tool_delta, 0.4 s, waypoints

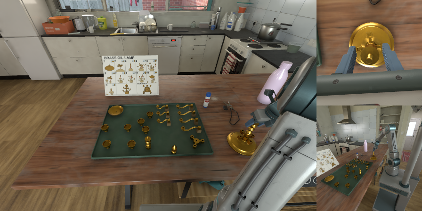R 458 499 448, -4 94 35, 100 1 8, 47. Base. Camera 1543, 0 65 76, 100 0 0

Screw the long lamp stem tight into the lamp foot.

R519499450507496479500 B500500500
